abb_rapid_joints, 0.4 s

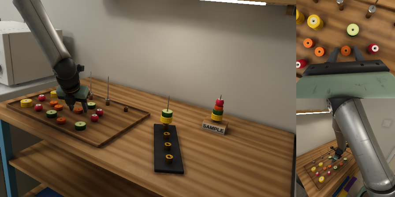R joints 3 32 -23 126 92 32 53, 514 -115 28, 46 19 -87, 37 -93 0, 49. Torso joints 534. Base. Camera -179 -795 454, 82 44 -36, 49 -86 8
MoveAbsJ [2.9,31.9,-23.1,126.4,91.5,31.6,53.3], vmax, fine, tool0;
g_MoveTo 48.6;
Set_torso [534.0];
Set_base [0.0,0.0,0.0];

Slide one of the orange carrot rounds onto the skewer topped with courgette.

MoveAbsJ [3.1,32.4,-22.9,126.3,92.3,31.7,52.4], vmax, fine, tool0;
g_MoveTo 0.0;
Set_base [0.1,-0.2,0.0];
